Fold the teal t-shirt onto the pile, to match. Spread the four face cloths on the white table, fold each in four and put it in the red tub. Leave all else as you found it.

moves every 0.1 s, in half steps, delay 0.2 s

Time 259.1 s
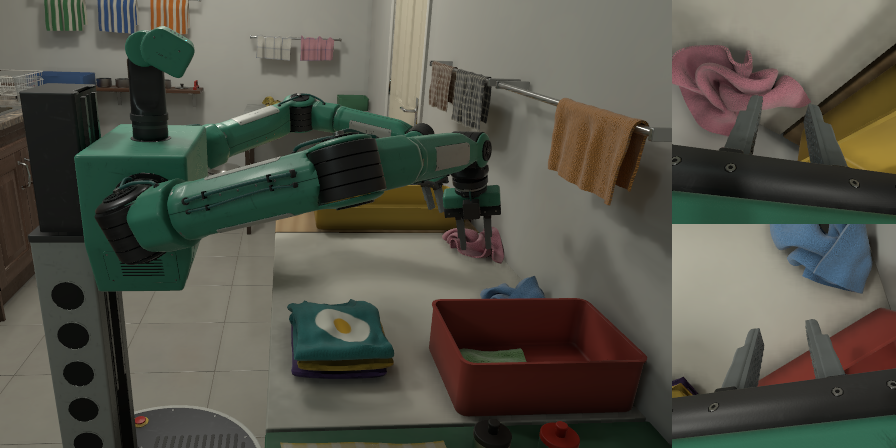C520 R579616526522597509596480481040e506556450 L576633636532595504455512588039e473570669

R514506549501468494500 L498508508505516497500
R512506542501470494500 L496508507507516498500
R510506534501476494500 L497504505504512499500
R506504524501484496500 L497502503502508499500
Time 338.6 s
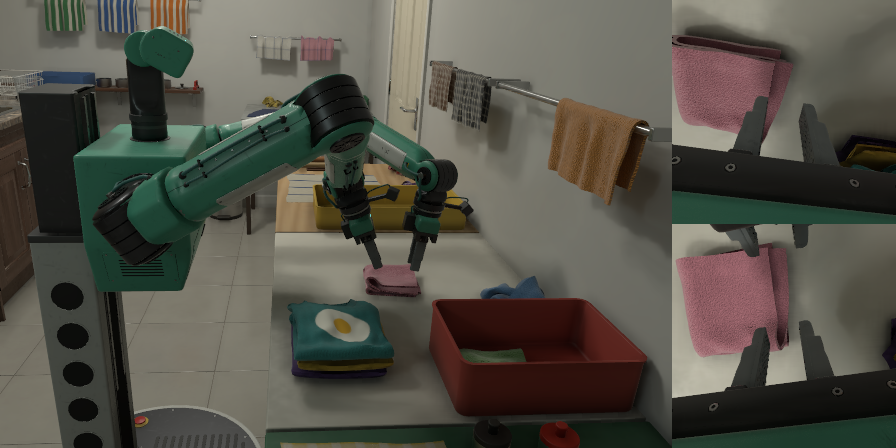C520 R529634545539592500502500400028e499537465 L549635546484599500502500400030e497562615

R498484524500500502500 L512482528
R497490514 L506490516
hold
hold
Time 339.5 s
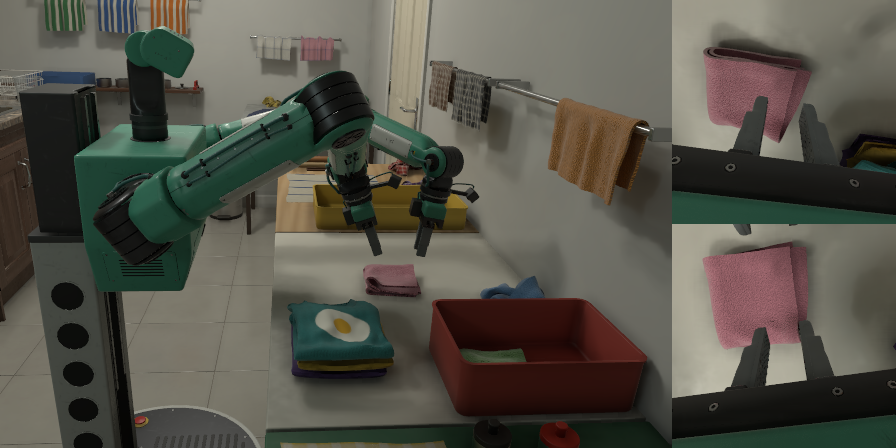C520 R529631550536593500502500400028e499536468 L553631552484599500502500400030e496561617

R500498502501498504540 L497486561493518494500
R499498504501498504500 L496486573492522492500
R501500504501500504500 L496484581490526491500e474494576
R501498504500500506500 L494482581488528491500
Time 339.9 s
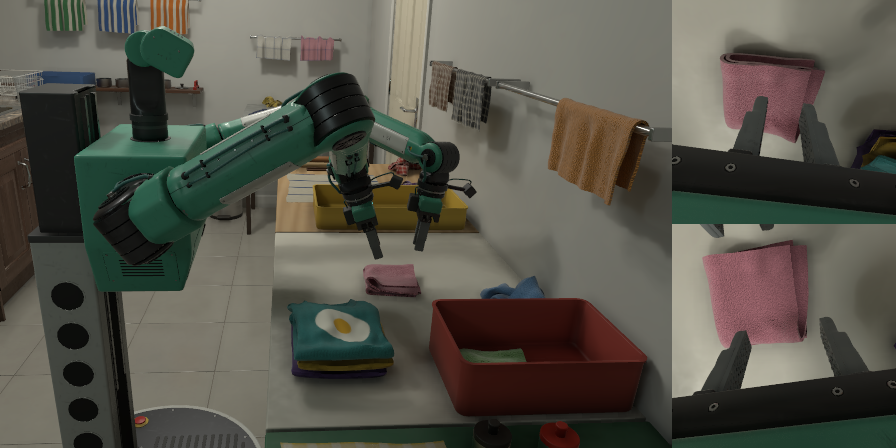C520 R529631550534594501503501400072e500538467 L552629561487599497491496400030e493560630

R502498507500498506500 L494482579488528491500
R502498507500498506500 L494484571490528491500
R502500507502498509500 L494486564490530491500
R504500507502498509500 L493486558492530492500
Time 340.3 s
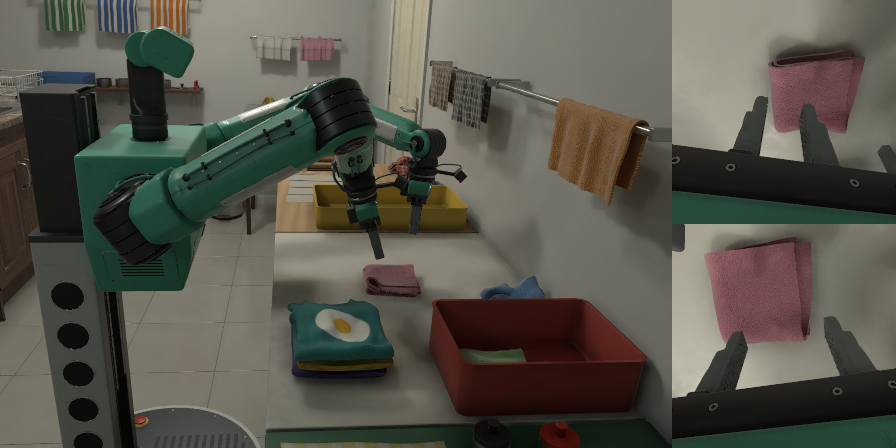C520 R530631552530595502504501400072e501540467 L551626578493599490471489405030e485559647

R509504513499500510500 L493486552494530492500
R516508519499500512500 L492486548494530490500
R521512524498500514500 L491488545494530490500
R523514524499500512500 L492488541496530491500
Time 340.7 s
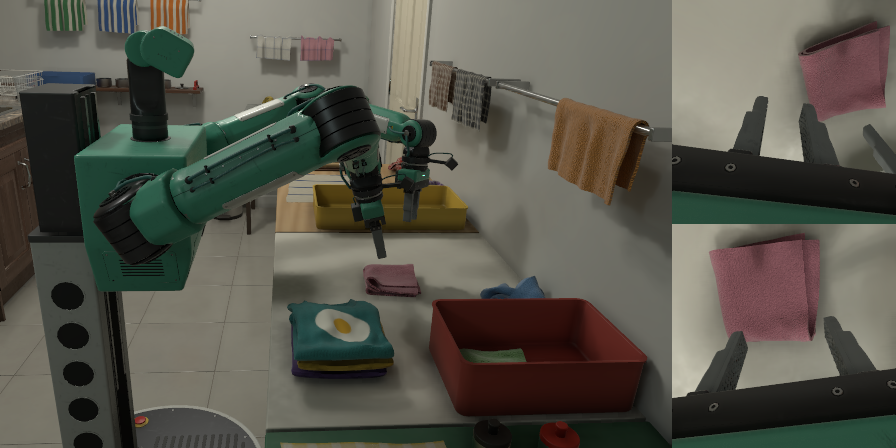C520 R532632554522597502504501400072e504544469 L550623590497599486450486415030e479562658

R521518522499500512500 L491488537496530491500
R520520519499500512500 L489488534496530491500
R515520514499500512500 L491488535497530489500e477504527
R510520511499500512500 L491488535495532488500
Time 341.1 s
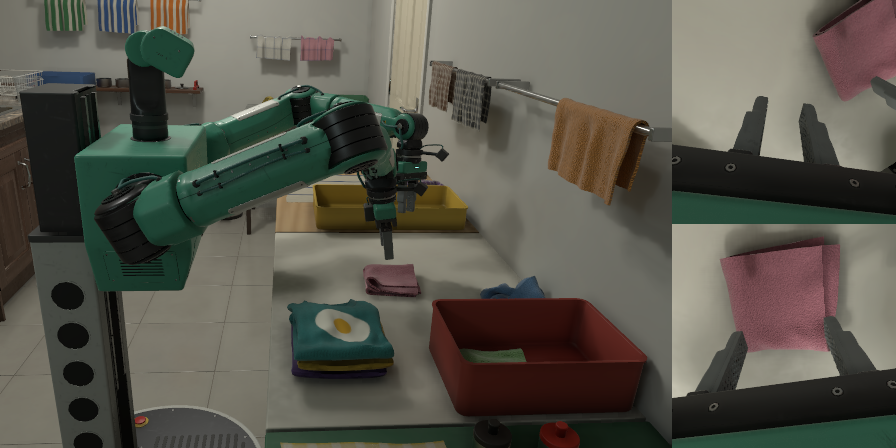C520 R537636560512599501504501400072e507551475 L549621599500598482431487429030e473564666

R503520505500500508500 L490486531495530488500
R502522500e506516510 L490488531497530489500
R500524498 L491488527499528489500
R499524498 L490488522499526489500
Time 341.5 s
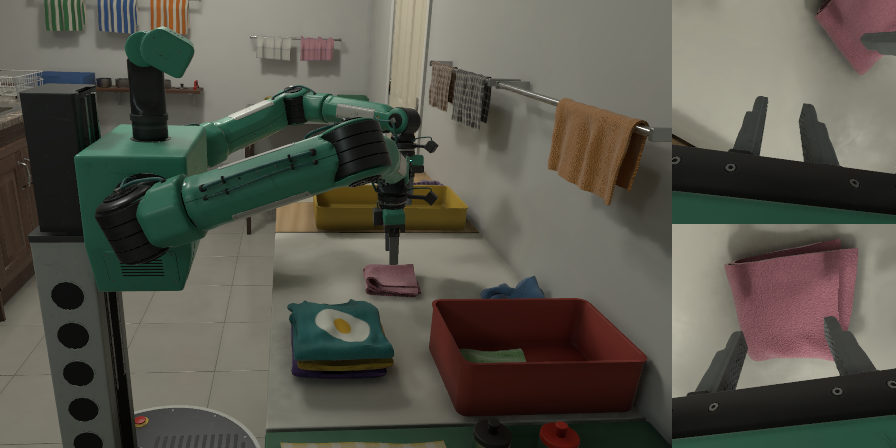C520 R539640562505600501504500400072e509555478 L547619607504597478416491447030e467565673

R497520497 L492490516498520491500
R499514498 L495494513498514493500
hold
hold
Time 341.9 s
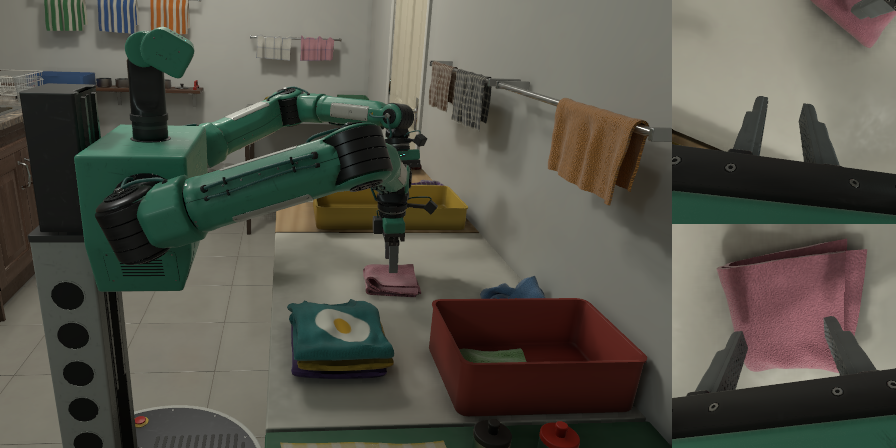C520 R539645562505600501504500400072e510557478 L546617612507597476407497462030e463567677

L497496497500500500500
hold
hold
L499498498
L499498496
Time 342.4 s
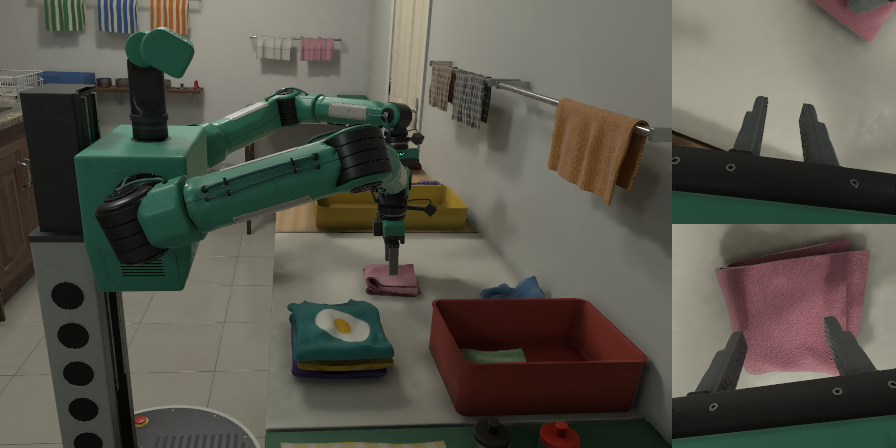C520 R539646562505600501504500400072e510558478 L545617613507596475407498464030e463567677

R497498495 L500498494
hold
R499498496
hold
hold
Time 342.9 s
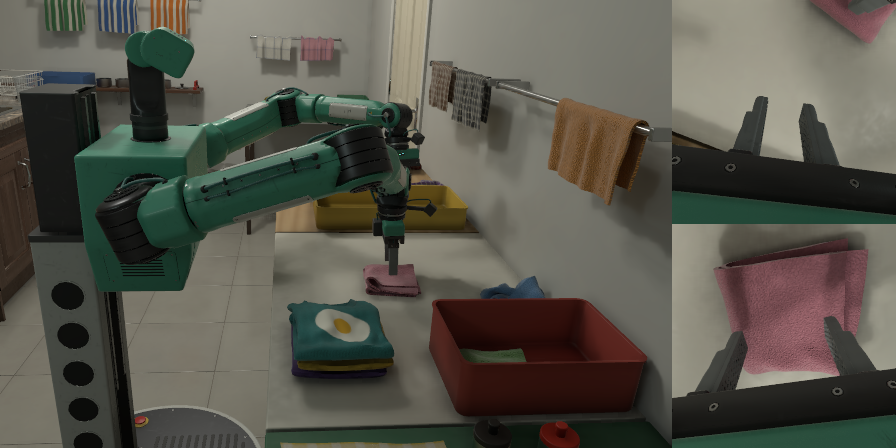C520 R539646561505600501504500400072e510557478 L546617612507596475407498464030e463567677

R499508496
R498516493
R498520493
R498520493
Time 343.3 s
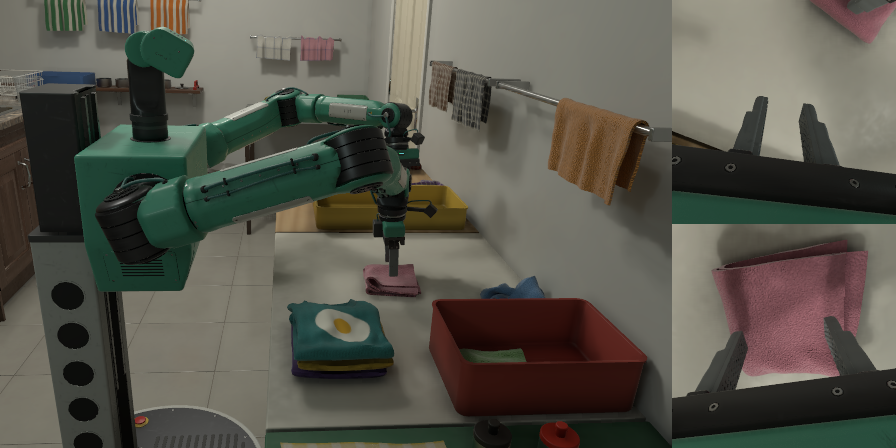C520 R539648561505600501504500400072e510558478 L546617612507596475407498464030e463567677

R498520493
R498518493
hold
R499502498
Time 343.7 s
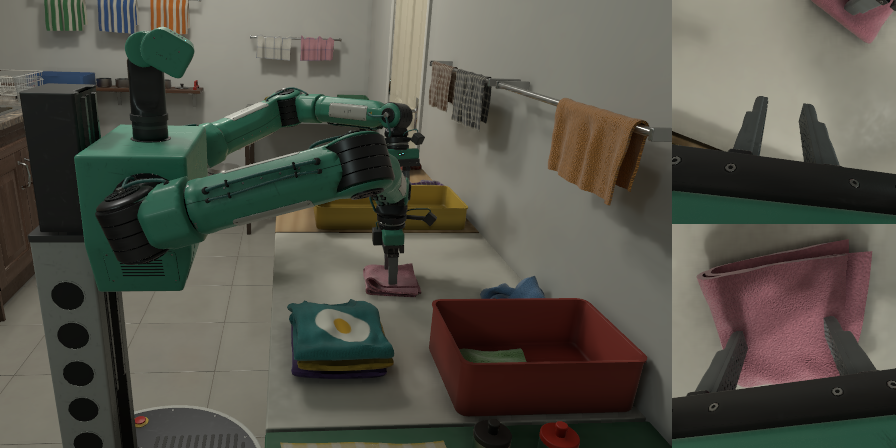C520 R539652560505600501504501400072e511561477 L546617612507596475407498464030e463567677

hold
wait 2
R499504498
hold
R499504498
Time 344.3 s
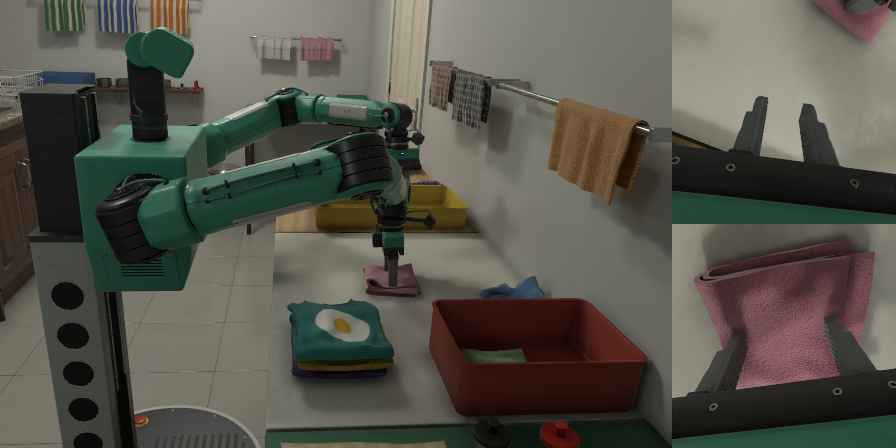C520 R539653560505600501504501400072e511561477 L546617612507596475407498464030e463567677

R499506498
hold
hold
hold
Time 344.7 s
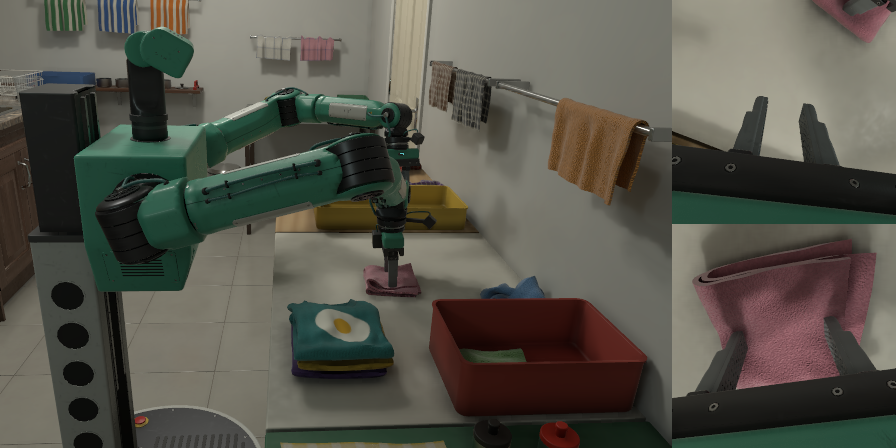C520 R539653560505600501504501400072e511561478 L545617612507596475407498464030e463567677

R499504498500500500493
R499506498
R499506498500500500493
hold
R499506498500500500493
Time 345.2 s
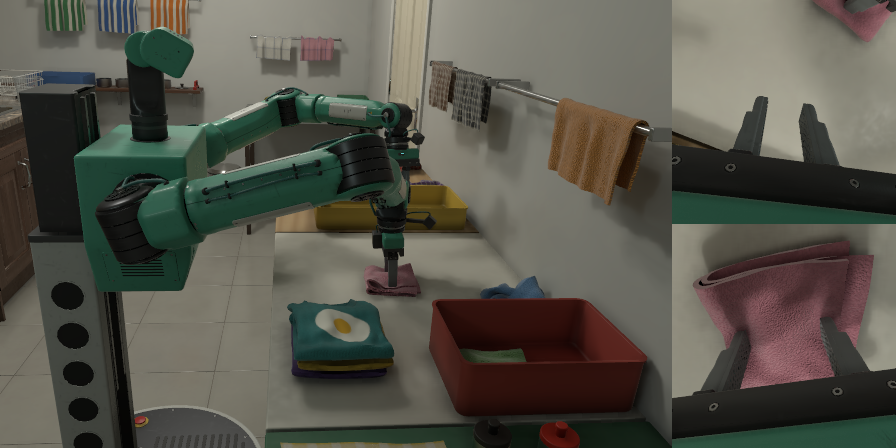C520 R539653560505600501504500400058e511561478 L545617612507596475407498464030e463567677

hold
R499506498500500500493
hold
R499508498500500500493
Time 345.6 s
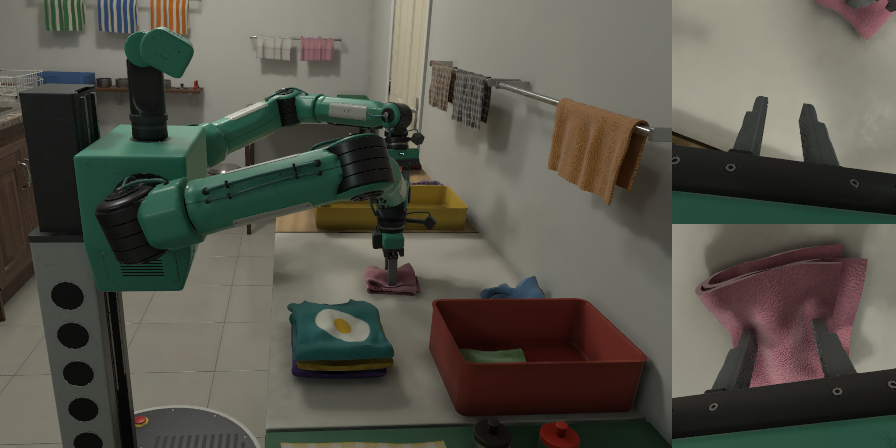C520 R539653560505600500504500400045e511561478 L545617612507596475407498464030e463567677

hold
R499506498500500500493
L499498498
R498508500500500500493
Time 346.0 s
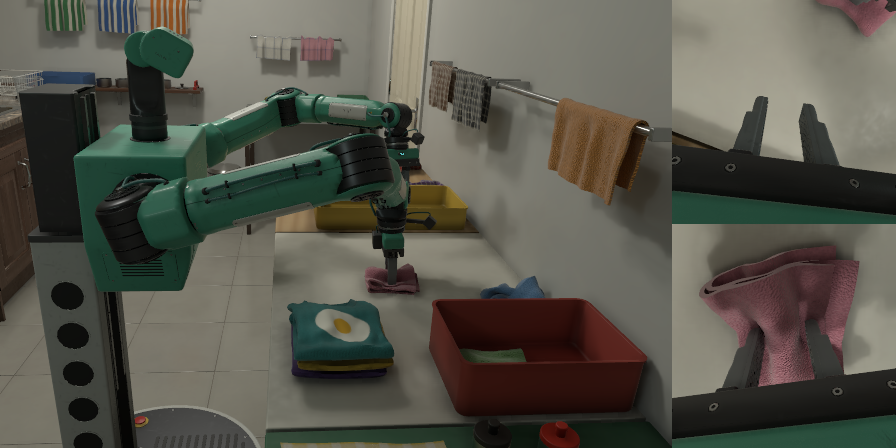C520 R539653560506600500504500400032e511561478 L545617612507596475407498464030e463567677

hold
R497506497500500500493
hold
R499508498500500500493
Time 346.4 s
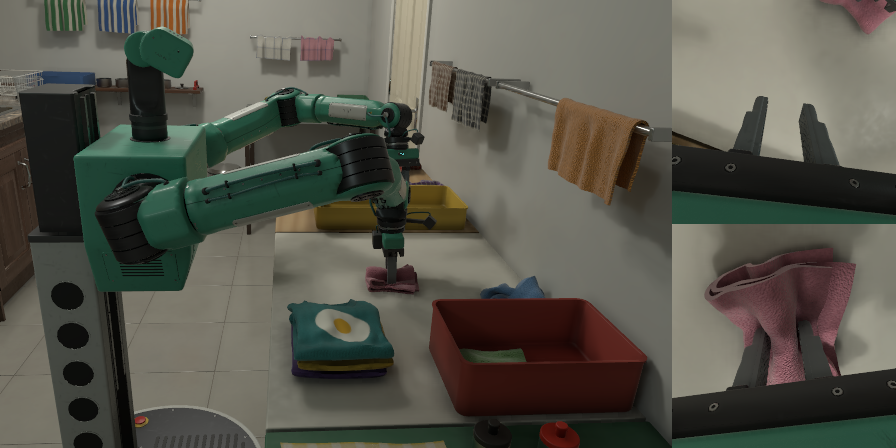C520 R539653560506600500504500400022e511561478 L545617612507596475407498464030e463567677

hold
R497508497500500502493
hold
R498508500
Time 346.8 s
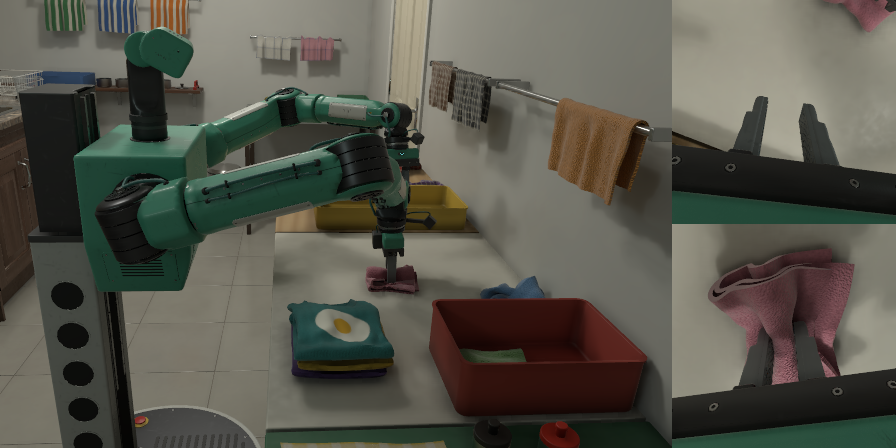C520 R539653560505600500504500400018e511561478 L545617612507596475407498464030e463567677

hold
R498506500502500500493
R499508498502500500504
R497508497
hold
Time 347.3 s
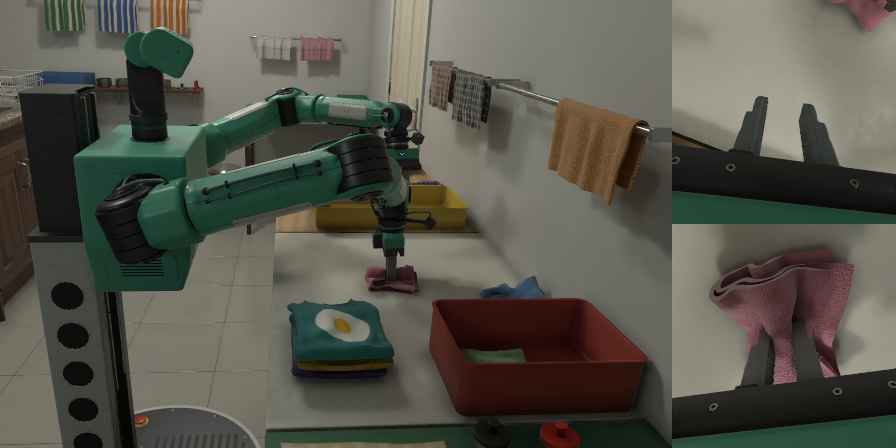C520 R539653560505600500504500400017e511562478 L545617612507596475407498464030e463567677

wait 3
R499506498
hold
hold
R499488498
R500468494
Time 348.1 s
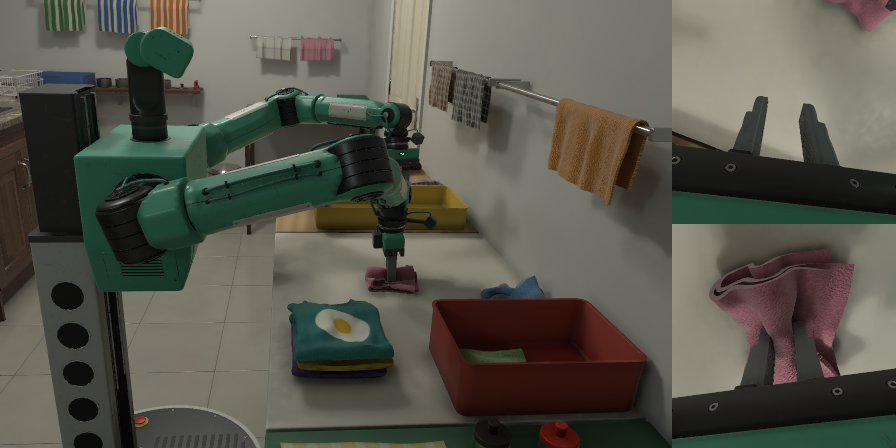C520 R539653560505600501504500400017e511562477 L545617612507596475407498464030e463567677

R501444490500500498504
R504424484
R508420477
R512424470
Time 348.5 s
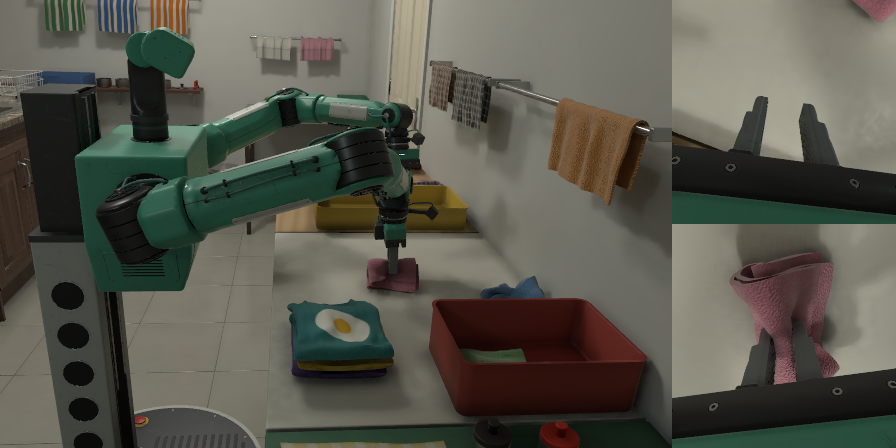C520 R540643558506600501504500400016e509556474 L546617612507596475407498464030e463567677

R516436463
R519446457
R524452446499500498500
R529454435499498496500e485482453
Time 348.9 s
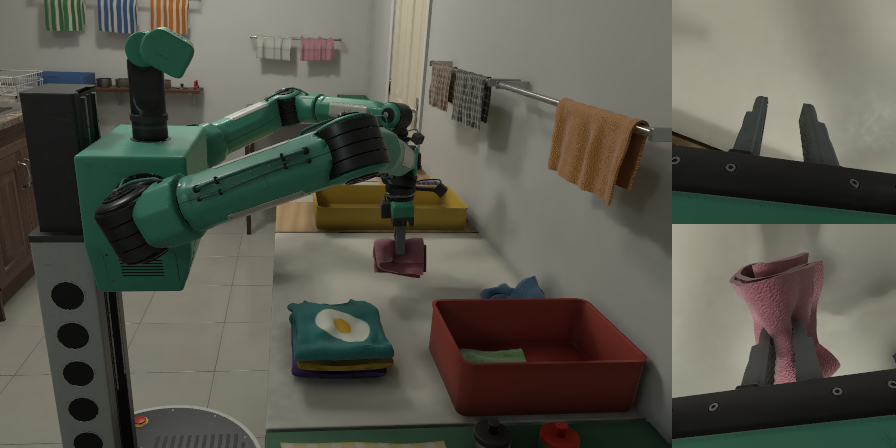C520 R543629551505600501504501400016e507551467 L546617612507596475407498464030e463567677

R532458424e485486447
R536462416500498498500e486494443
R536468414500498498500
R536474414499498498500
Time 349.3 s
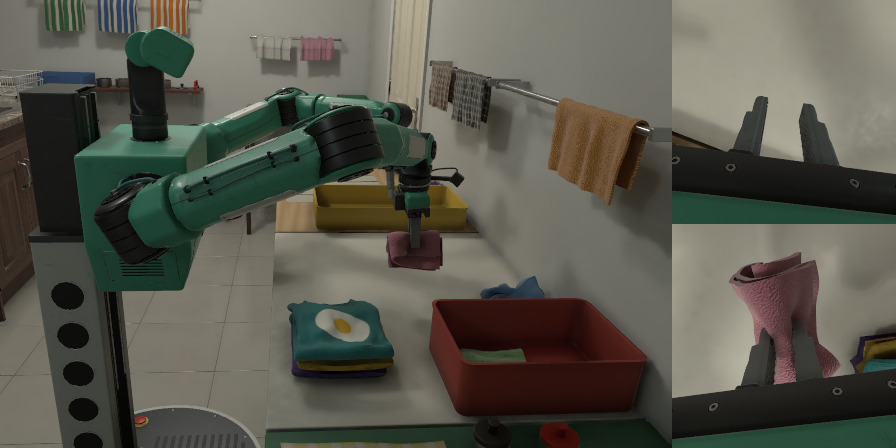C520 R550620536507600501505501400016e503547454 L545617612507596475407498464030e463567677

R534482414499498498500
R534490416
R531496417
R532498415
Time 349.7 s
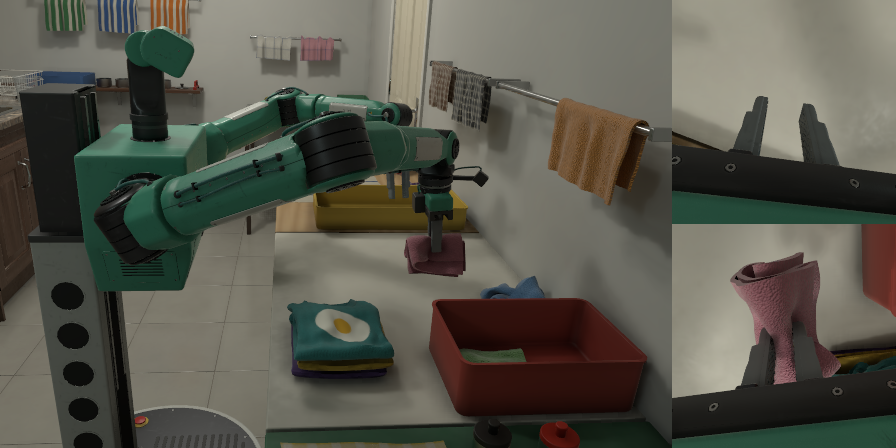C520 R558616518509600501507500400016e500548442 L545617612507596475407498464030e463567677

R530498413500498502500e487512462
R530498413
R530496415
R528498414
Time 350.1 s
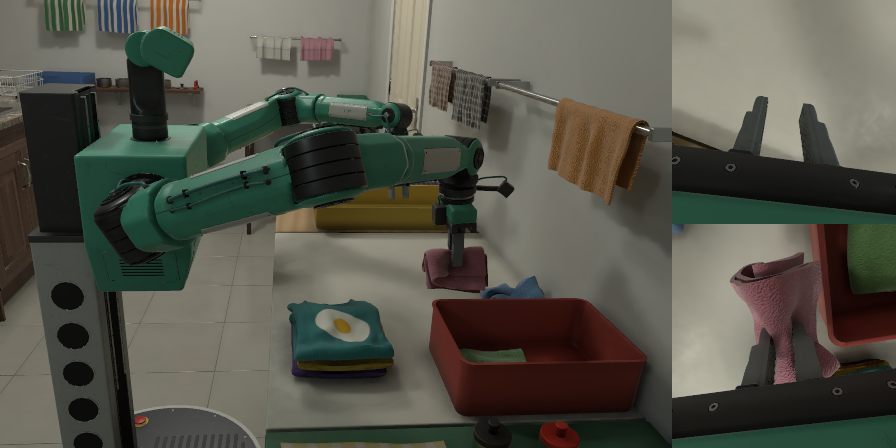C520 R565616500507600501508501400016e496551432 L546617612507596475407498464030e463567677

R528498416498498501500
R525498420
R521502425
R520508429500500500500
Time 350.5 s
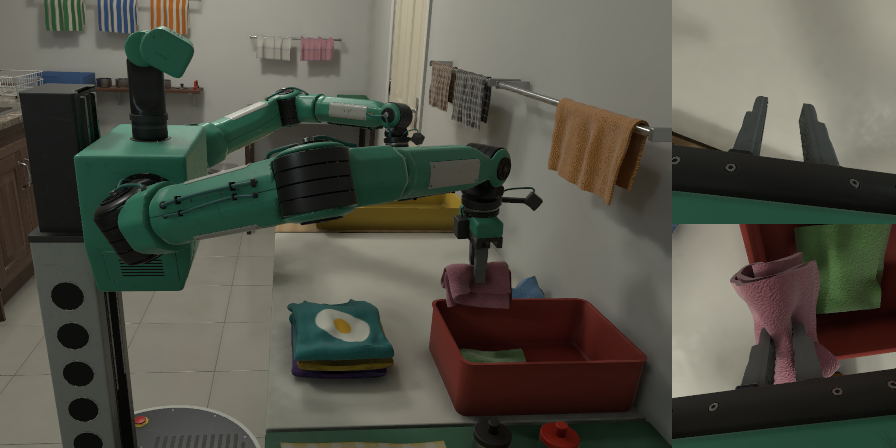C520 R571616482506600500508500400016e494555425 L546617612507597475407498464030e463567677

R519534435e500522485
R515560442e503530486
R510574461e508534492
R503576482
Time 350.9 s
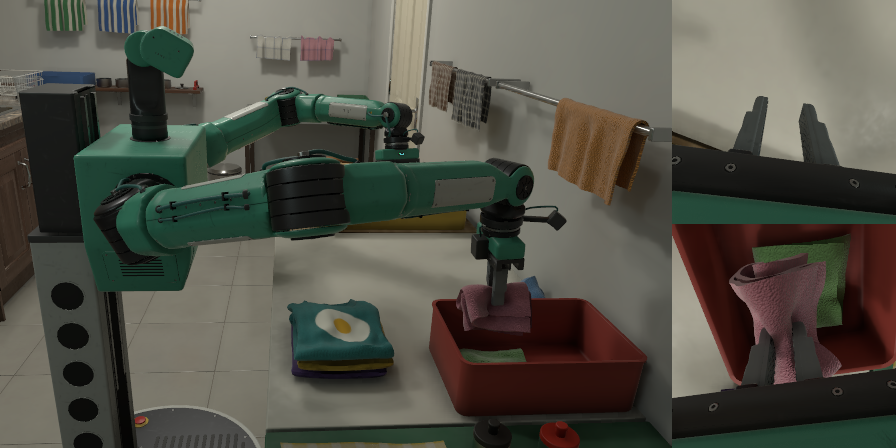C520 R575624468506600501508500400016e492559420 L545617612507597475407498464030e463567677

R499574498
R498570501
R500560502
R500544500
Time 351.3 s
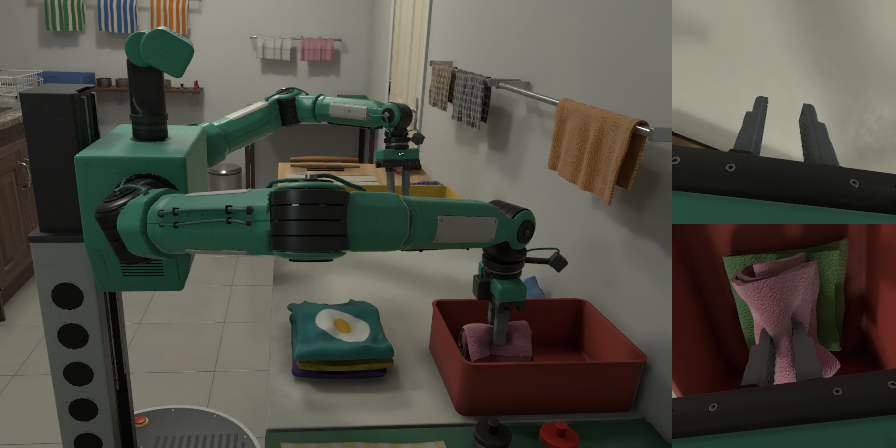C520 R576640466506600500508500400016e494566419 L546617612507597475407498464030e463567677

R498522500
hold
hold
R498502500
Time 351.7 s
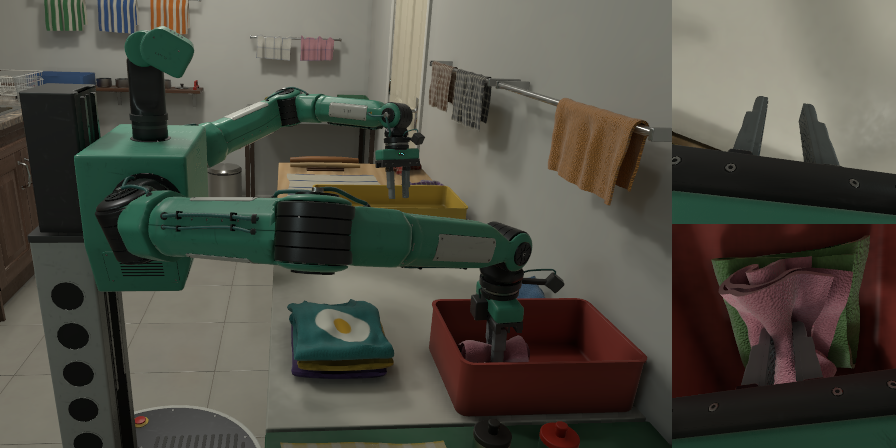C520 R576646465506600500508500400016e495569419 L545617612507597475407498464030e463567677

hold
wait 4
R498500501500500502540
R498500501500500502540
R498500500500500500540
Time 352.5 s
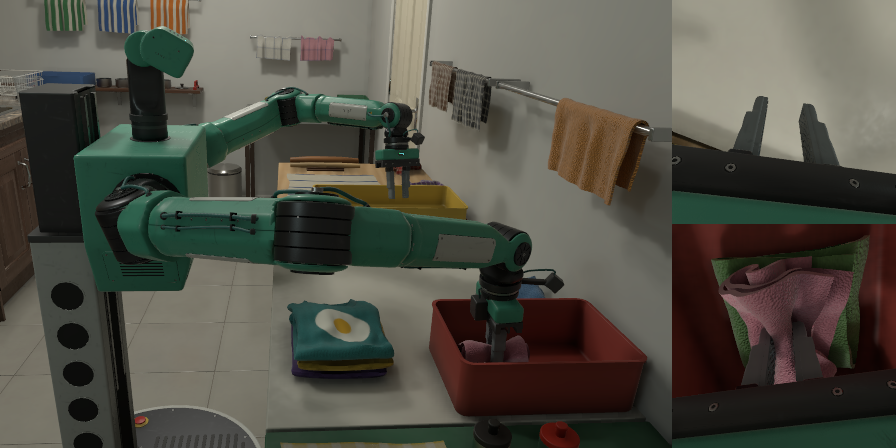C520 R576646466506600500508500400030e495569419 L545617612507597475407498464030e463567677

R498500500500500500522
hold
hold
hold
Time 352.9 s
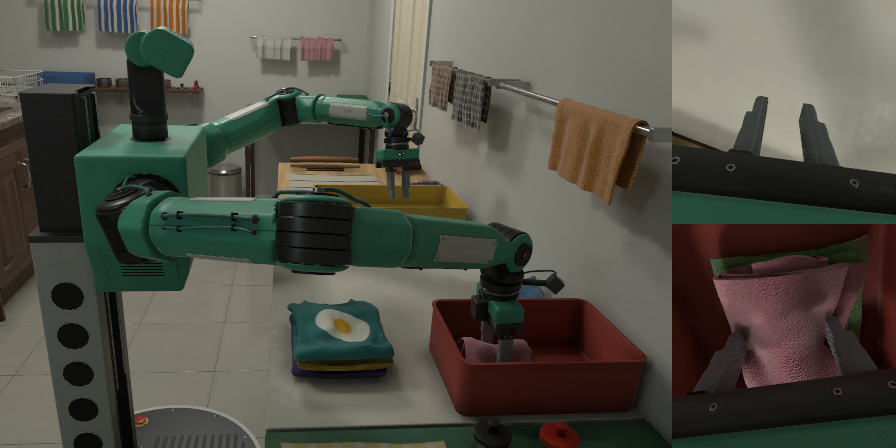C520 R576646466505600500508500400074e495569420 L546617612507597475407498464030e463567677

hold
R498500500
R498502500
R498502500
R498502500
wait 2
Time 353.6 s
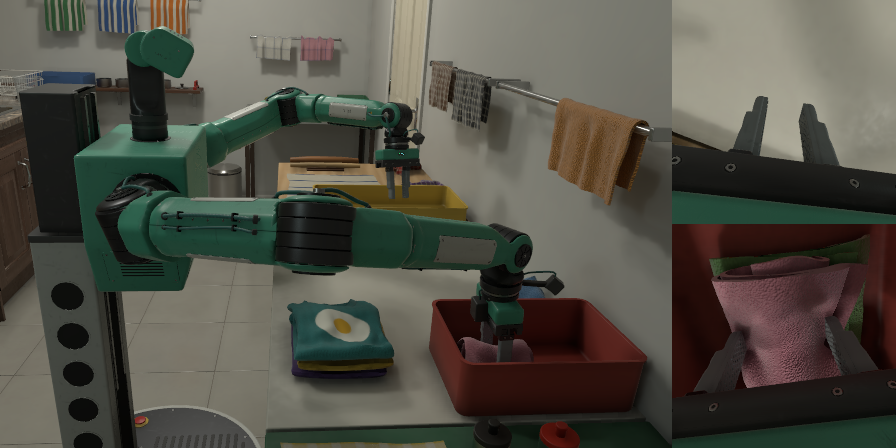C520 R576647466505600500508500400074e495569420 L546617612507597475407498464030e463567677

hold
R498488500
R498476501
R498462501500498498500
R498452501
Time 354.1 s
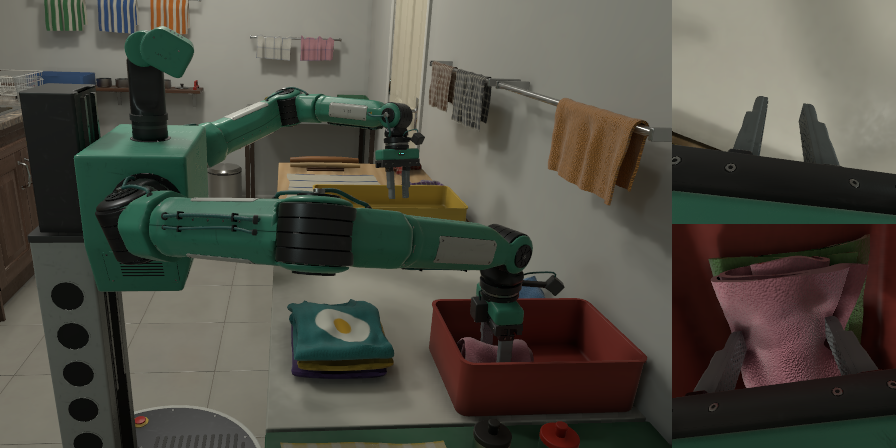C520 R576646465505600500508500400074e495568420 L546617612507597475407498464030e463567677

R498444500
R498442500
R498442500
R498448501
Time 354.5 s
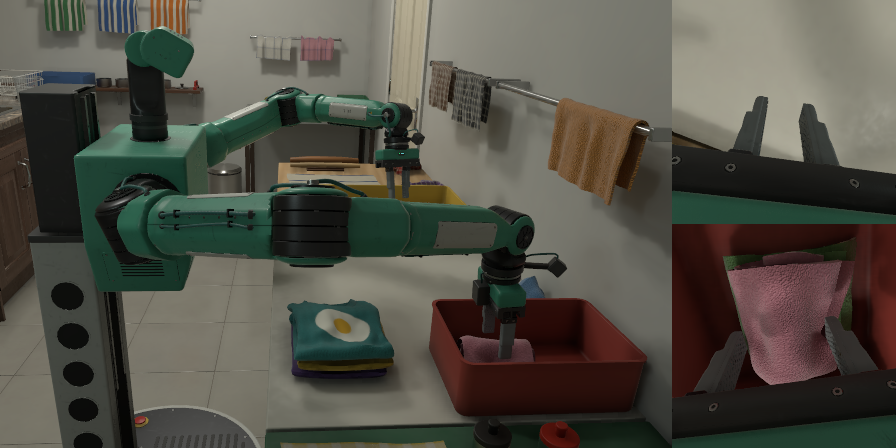C520 R576636466506600500509500400074e493565419 L545617612507597475407498464030e463567677

R500458502
R498468500
R498484500
R498494500
